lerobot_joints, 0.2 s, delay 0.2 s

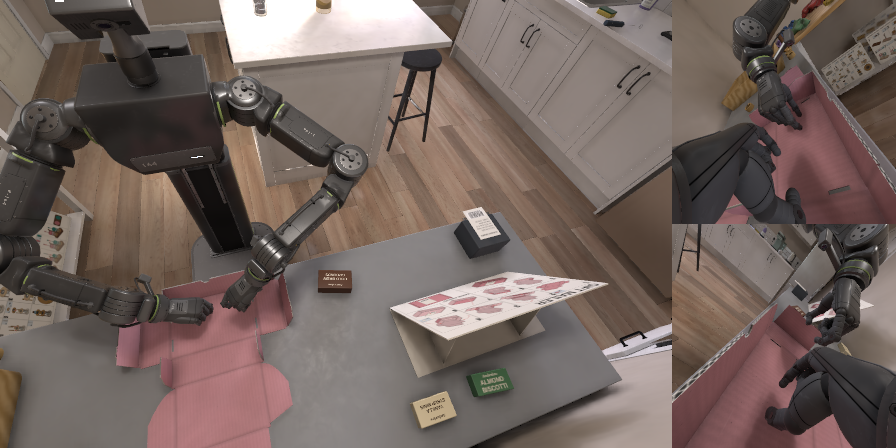R joints 54 38 -75 99 84 -48 -33, 463 -28 854, 1 11 -99, 14 98 11, 16, tips 13 19 104, 14 60 105, 5 37 56, -8 34 51, -17 33 46. L joints 69 49 -86 108 83 -46 -17, 474 91 899, 1 0 -100, -31 95 -1, 28, tips 13 -11 91, 13 -67 91, 5 -36 62, -8 -34 55, -18 -32 50. Torso joints 740. Base. Camera 787 193 1689, -50 22 -84, 30 95 7
{"right_j1.pos": 53.9, "right_j2.pos": 38.1, "right_j3.pos": -75.1, "right_j4.pos": 99.1, "right_j5.pos": 83.6, "right_j6.pos": -47.5, "right_j7.pos": -33.2, "right_grip.pos": 20, "right_thumb_x.pos": 13.3, "right_thumb_y.pos": 19.4, "right_thumb_z.pos": 103.9, "right_index_x.pos": 13.6, "right_index_y.pos": 59.7, "right_index_z.pos": 105.1, "right_middle_x.pos": 5.4, "right_middle_y.pos": 36.9, "right_middle_z.pos": 56.2, "right_ring_x.pos": -8.1, "right_ring_y.pos": 33.5, "right_ring_z.pos": 50.7, "right_little_x.pos": -17.4, "right_little_y.pos": 32.9, "right_little_z.pos": 45.9, "left_j1.pos": 68.9, "left_j2.pos": 48.7, "left_j3.pos": -86.2, "left_j4.pos": 107.6, "left_j5.pos": 82.5, "left_j6.pos": -46.3, "left_j7.pos": -16.7, "left_grip.pos": 35, "left_thumb_x.pos": 13.0, "left_thumb_y.pos": -11.0, "left_thumb_z.pos": 90.6, "left_index_x.pos": 13.1, "left_index_y.pos": -67.1, "left_index_z.pos": 91.2, "left_middle_x.pos": 5.2, "left_middle_y.pos": -36.2, "left_middle_z.pos": 62.0, "left_ring_x.pos": -7.9, "left_ring_y.pos": -34.3, "left_ring_z.pos": 54.9, "left_little_x.pos": -18.3, "left_little_y.pos": -32.4, "left_little_z.pos": 50.0, "t1.pos": 740.3, "forward.pos": 0.0, "left.pos": 0.0, "turn_left.pos": 0.0}

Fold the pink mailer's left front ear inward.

{"right_j1.pos": 57.1, "right_j2.pos": 34.3, "right_j3.pos": -75.3, "right_j4.pos": 89.1, "right_j5.pos": 81.3, "right_j6.pos": -50.8, "right_j7.pos": -30.4, "right_grip.pos": 33, "right_thumb_x.pos": 13.5, "right_thumb_y.pos": 13.7, "right_thumb_z.pos": 105.0, "right_index_x.pos": 13.6, "right_index_y.pos": 64.1, "right_index_z.pos": 104.5, "right_middle_x.pos": 5.4, "right_middle_y.pos": 36.5, "right_middle_z.pos": 57.9, "right_ring_x.pos": -8.2, "right_ring_y.pos": 33.8, "right_ring_z.pos": 51.6, "right_little_x.pos": -17.6, "right_little_y.pos": 33.2, "right_little_z.pos": 46.6, "left_j1.pos": 62.3, "left_j2.pos": 61.4, "left_j3.pos": -85.3, "left_j4.pos": 127.6, "left_j5.pos": 55.5, "left_j6.pos": -45.6, "left_j7.pos": 18.8, "left_grip.pos": 35, "left_thumb_x.pos": 13.2, "left_thumb_y.pos": -10.7, "left_thumb_z.pos": 90.6, "left_index_x.pos": 13.1, "left_index_y.pos": -67.3, "left_index_z.pos": 91.2, "left_middle_x.pos": 5.2, "left_middle_y.pos": -36.2, "left_middle_z.pos": 62.1, "left_ring_x.pos": -7.9, "left_ring_y.pos": -34.3, "left_ring_z.pos": 54.5, "left_little_x.pos": -18.1, "left_little_y.pos": -32.9, "left_little_z.pos": 49.6, "t1.pos": 740.3, "forward.pos": 0.0, "left.pos": 0.0, "turn_left.pos": 0.0}
